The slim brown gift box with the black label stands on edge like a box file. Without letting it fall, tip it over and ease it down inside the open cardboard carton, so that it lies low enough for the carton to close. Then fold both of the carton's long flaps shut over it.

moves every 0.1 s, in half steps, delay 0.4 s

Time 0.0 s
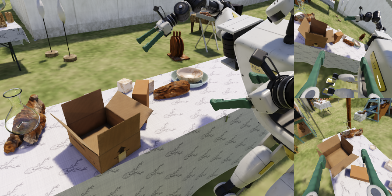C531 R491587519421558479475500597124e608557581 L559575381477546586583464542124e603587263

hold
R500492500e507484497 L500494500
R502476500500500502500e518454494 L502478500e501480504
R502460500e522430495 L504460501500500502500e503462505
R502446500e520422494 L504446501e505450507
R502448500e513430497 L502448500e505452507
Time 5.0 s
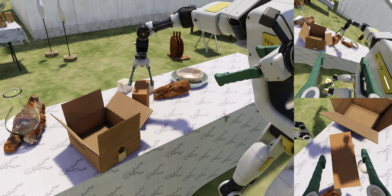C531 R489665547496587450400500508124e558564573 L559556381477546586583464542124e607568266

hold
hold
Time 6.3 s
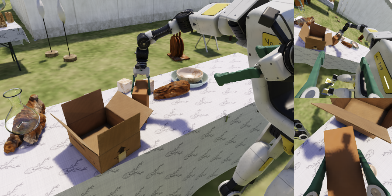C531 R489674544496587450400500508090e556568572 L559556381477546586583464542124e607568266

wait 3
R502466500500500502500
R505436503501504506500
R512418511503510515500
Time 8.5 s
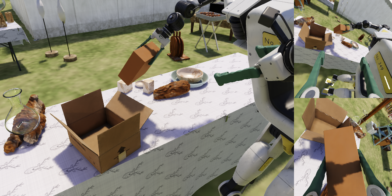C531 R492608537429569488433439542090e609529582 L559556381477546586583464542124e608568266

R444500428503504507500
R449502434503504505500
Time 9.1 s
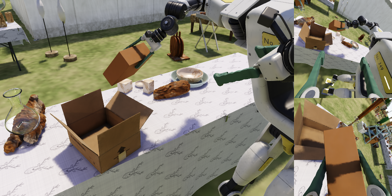C531 R475605516423564497442432545090e574547580 L559556381477546586583464542124e607568266

R467500454503502505500e432520454
R470498459503502505500e440508456
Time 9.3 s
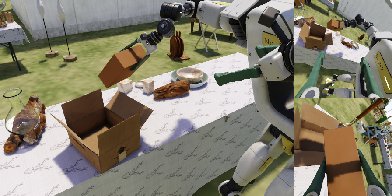C531 R469606509422563500444430545090e561556575 L559556381477546586583464542124e608568266

R472500459503502503500e442494455
R469500456505504503500e440476454
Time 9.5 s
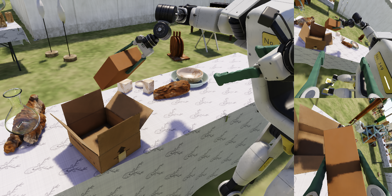C531 R465607503421562502446430546090e551562569 L559556381477546586583464542124e607568266

R465500455505504505500e443468453
R465502455e449470452
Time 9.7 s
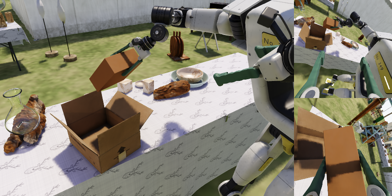C531 R461607499421561503447429546090e545563564 L559556381477546586583464542124e607568266

R462504449503504503500e440470438
R449496432505506505500e427464412
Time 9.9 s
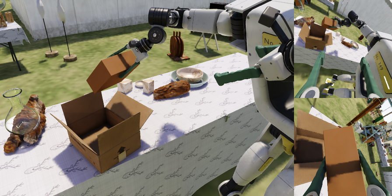C531 R458607494420560504448428546090e538561559 L559556381477546586583464542124e608568266

R445504424507506506500e429464403
R448512429505504505500e446464412
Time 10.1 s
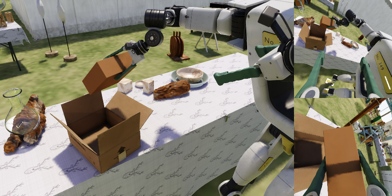C531 R454608489420559506449427546090e533558554 L559557381477546586583463542124e607568266

R462524451503504505500e463474435
R481534473e478486458
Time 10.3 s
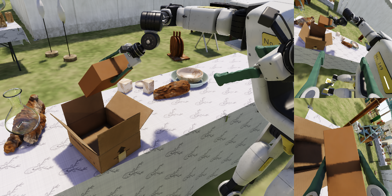C531 R448608483419558508452426547090e526554545 L559556381477546586583464542124e607568266

R492540488e489498477
R495546493e493512486
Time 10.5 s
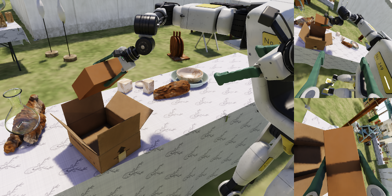C531 R442609475418557511454424546090e520550535 L559556381477546586583464542124e607568266

R497536493
R499516494
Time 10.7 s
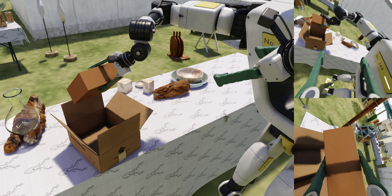C531 R439613471418556512455424547090e517549531 L559556380477546586583464542124e608568266

hold
hold
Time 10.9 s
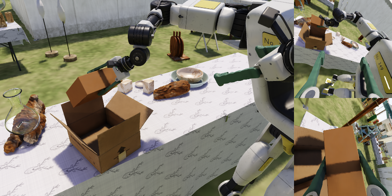C531 R439618471418556512455424547090e517550529 L559556381477546586583464542124e608568266

hold
R502496502503500503500
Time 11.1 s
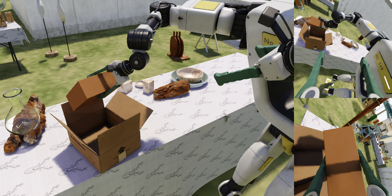C531 R438621470418556512455424547090e516551529 L559556381477546586583464542124e607568266

R502504502 L496506501500498498493
R500544502504500501500 L471532510504486493500
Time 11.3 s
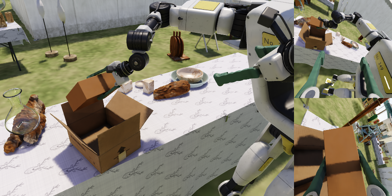C531 R438621470418556512455424547090e516551529 L559556381477546586583464542124e608568266

R497586505 L446560523507474485486
R498610508504502501500 L432574530508468481500
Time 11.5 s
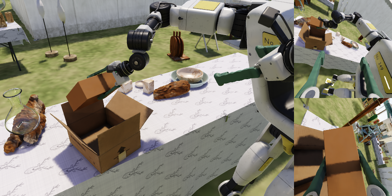C531 R438620470418556512455424547090e516551529 L559556381477546586583464542124e608568266

R496608509504502501500e495542485 L430574530508466481493
R498606508504502501500e493536478 L432576528508466481500
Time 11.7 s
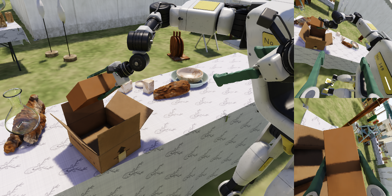C531 R438622470418556512455424546090e516551529 L558557381476546585582463543123e607568266

R501600506 L433576526508466481493
R503596503504500501500 L433576526508466483500
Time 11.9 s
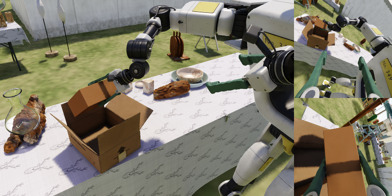C531 R438636471418555513455423546090e516559528 L549567385468545583572454552110e604575269

R500592502506500501500 L432576528506466483493
R499590504 L430578528506466481500
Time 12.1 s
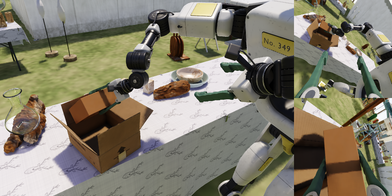C531 R437648472418555514456423546090e515562526 L542575388462545581562448559103e602581273

R500580502 L430576528508466481493
R502560502 L432576528508466481500
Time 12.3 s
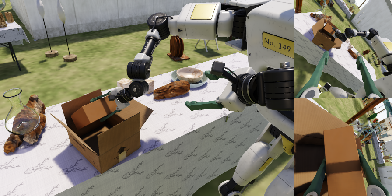C531 R437658472418555514456422545090e515566523 L535583391455546577551442564097e599586277

R502538502502500502504 L435576527508466481492
R502518502 L433576526508466483500
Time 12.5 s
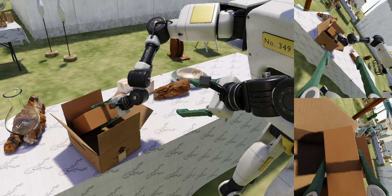C531 R436668473418555515456422544090e514570519 L527591394450547572539437568090e595591282

R501520504504500501516 L427580527508464481493
R496516507 L422582528506464481500
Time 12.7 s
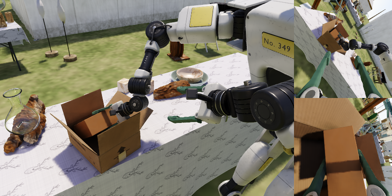C531 R436675473418555515456422544090e513574516 L519600397445549568526433569084e592597287

R494508507505502505534 L424580530506466481493
R500506500 L426578529508466481500
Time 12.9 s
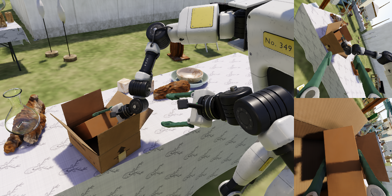C531 R436676472418555514456423545090e513574515 L513607399440550562513429569077e590602293

R506506493 L427578527508466481492
R518506483 L425576526508466481500
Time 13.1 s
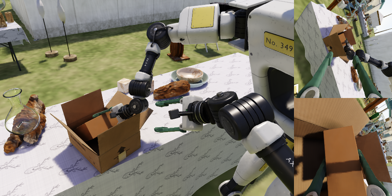C531 R436677473419556514455423545096e514574515 L506616402437553556499427568070e588606300

R527508477505502503500 L424578528508466481493
R524522485504502501500 L426578529506466483500
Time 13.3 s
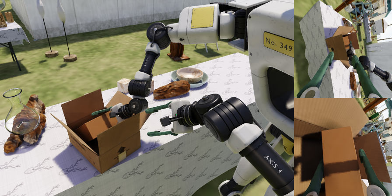C531 R436676472418556514455423545122e513574515 L498624405434556550486426565064e586610308

R513536497 L433572526506468483500
R503542503502502500500 L455544517504478491500
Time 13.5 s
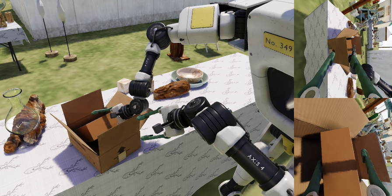C531 R438676470418555514456422545124e513575514 L491633408433560544473425560057e583613315

R498536502503502505500
R503536505 L501498496
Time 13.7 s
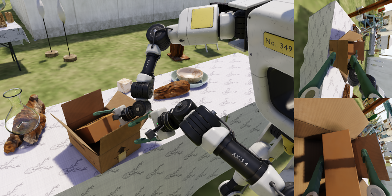C531 R441678468417554515456421544124e513577513 L484641411432563537461426554050e581614323

R501534504 L501498496500500500500
R496534509498500498500
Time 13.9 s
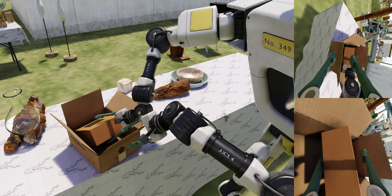C531 R441682468417554515456421544124e513579511 L478647413432566533453427549050e579615329

R494536511495498495500
R494534511493498492500
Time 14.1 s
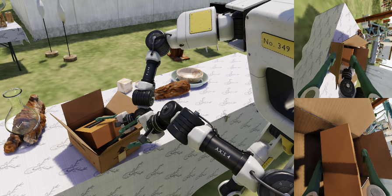C531 R442686468417553516458420543124e514582508 L478647413432566532453427549050e579615329

R494530507493500492500e505512505
R497522503495500495500e508514512
